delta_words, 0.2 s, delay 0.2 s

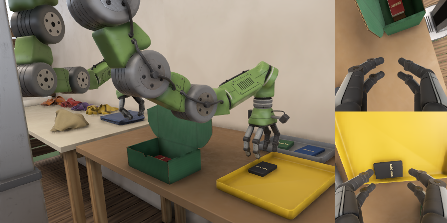R 299 325 850, -2 100 -1, -81 -2 -59, 77, tips 19 -46 147, 18 47 146, -18 47 147, -18 -46 146. L -166 241 1181, 29 94 -18, -89 20 -40, 30, tips 18 23 147, 18 -23 147, -18 -23 146, -18 23 147. Base. Camera 406, -1 20 98, 100 7 0

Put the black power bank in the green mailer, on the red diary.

R right 6 down 1 away 5 ccw 5 tipright 1 open 1i500501501m500500500r500499501 L right 0 tipaway 0 open 1t500501500i500501500m500499500r500500500 B500500500
